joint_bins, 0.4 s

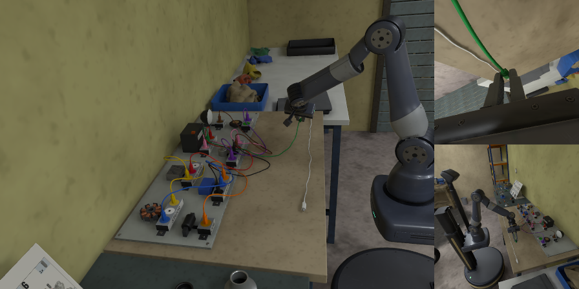R joints 19 25 98 -54 55 -65, 429 -282 66, -1 -69 -72, 98 -16 13, 12. Torso joints 392. Base. Camera 372 1089 684, 26 -85 -46, -96 -24 -11

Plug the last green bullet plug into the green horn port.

137 123 96 178 140 121 1 128 128 128 128
